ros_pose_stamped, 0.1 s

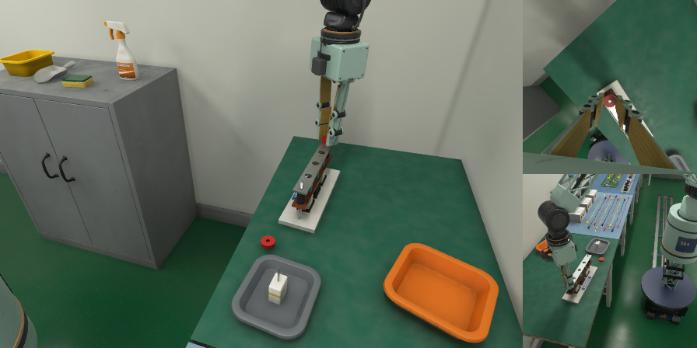R 701 -597 136, 0 0 -100, -74 -68 0, 30. Base. Camera -114 -667 543, 79 25 -56, 30 -95 0
pose: {position: {x: 0.7006, y: -0.5974, z: 0.1360}, orientation: {x: -0.915, y: 0.403, z: 0.000, w: 0.001}}
gripper: {position: 0.0304}
base: {forward: 0.0000, left: 0.0000, turn_left: 0.000}

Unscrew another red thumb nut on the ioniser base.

pose: {position: {x: 0.7013, y: -0.5981, z: 0.1350}, orientation: {x: -0.971, y: 0.238, z: 0.001, w: 0.001}}
gripper: {position: 0.0000}
base: {forward: -0.0002, left: 0.0000, turn_left: 0.000}
